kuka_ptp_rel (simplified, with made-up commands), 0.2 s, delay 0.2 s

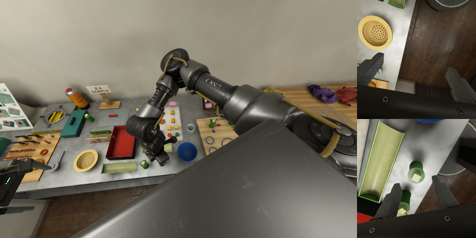R joints 85 -2 -116 122 -70 -17 108, 317 -41 101, 0 0 -100, -97 -24 0, 54. L joints 121 55 -128 135 -70 4 -126, 380 359 253, 0 0 -100, -94 35 0, 110. Torso joints 876. Base. Camera 113 -35 711, 50 -28 -82, -49 -87 0

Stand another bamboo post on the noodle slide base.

R: PTP_REL {A1 -3.66, A2 0.14, A3 -1.98, A4 -3.87, A5 1.42, A6 -2.70, A7 -3.73}
L: PTP_REL {A1 0.04, A2 0.15, A3 -0.03, A4 0.08, A5 -0.02, A6 -0.05, A7 -0.06}
